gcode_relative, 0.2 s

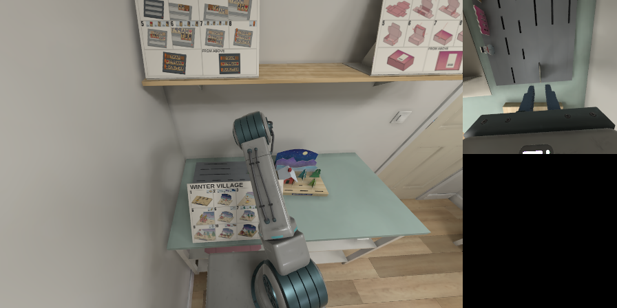R 659 -24 145, 1 0 -100, 100 0 1, 22. Base. Head -3 43. Camera 6 147 810, 73 -4 -68, -5 -100 0

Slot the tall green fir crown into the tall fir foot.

G91 G1 X1.0 Y2.8 Z-12.7 A0.0 B0.1 C-0.4 S21.6
